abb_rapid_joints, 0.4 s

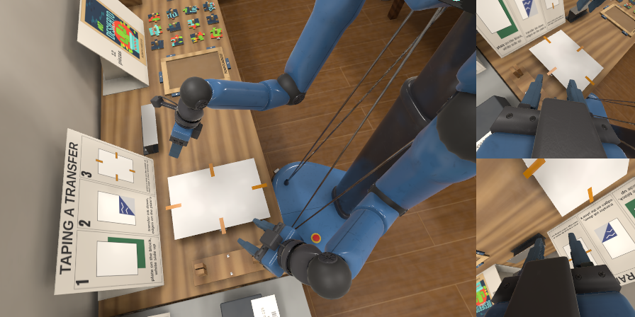R joints -18 16 109 -5 -100 -144, 571 -81 166, 43 4 -90, 31 93 19, 50. L joints 32 -11 135 52 -105 -58, 407 223 197, 51 -57 -64, -75 -67 0, 50. Torso joints 692. Base. Camera 427 371 883, -3 -46 -89, -98 18 -6
T_ROB_R: MoveAbsJ [-17.7,15.6,109.1,-5.5,-99.7,-143.6], vmax, fine, tool0;
T_ROB_R: g_MoveTo 50.3;
T_ROB_L: MoveAbsJ [32.4,-10.9,135.0,51.5,-104.7,-57.8], vmax, fine, tool0;
T_ROB_L: g_MoveTo 49.9;
Set_torso [692.3];
Set_base [0.0,0.0,0.0];

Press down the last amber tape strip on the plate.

T_ROB_R: MoveAbsJ [-14.0,11.4,116.2,-5.9,-98.5,-140.6], vmax, fine, tool0;
T_ROB_L: MoveAbsJ [32.4,-10.9,134.9,51.5,-104.7,-57.8], vmax, fine, tool0;
Set_base [-0.2,0.0,0.0];
